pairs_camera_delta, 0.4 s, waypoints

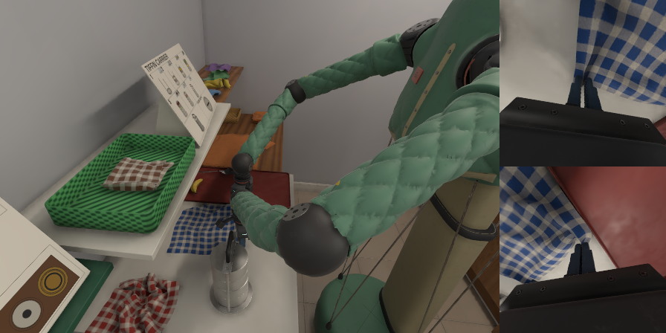R -34 163 1192, -2 84 54, 47 -47 74, 1. L -29 295 1041, -1 84 55, -17 -54 82, 8. Base. Camera 827, 2 -84 -54

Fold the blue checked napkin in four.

R: position x=+1 y=-2 z=-1 grip=-1 | L: position x=+1 y=-3 z=-3 rotation rx=+0.0 ry=+0.0 rz=-0.1 grip=-5 | base forward=+0 left=+0 turn_left=+0.0
